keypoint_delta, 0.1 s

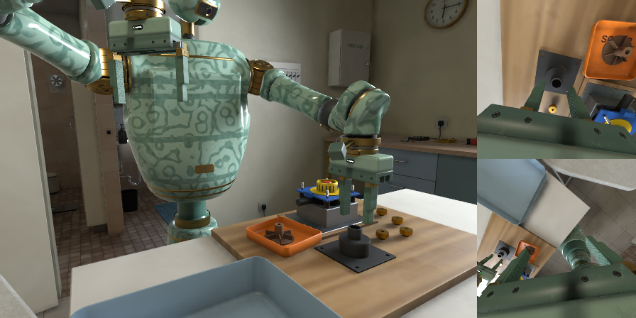R -154 -28 519, 0 100 0, -97 0 23, 110. L 229 206 549, -1 100 0, -48 -1 88, 44. Base. Camera 309, 0 17 99, 100 2 0

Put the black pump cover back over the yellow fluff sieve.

R500500500 L500506501 B500500500
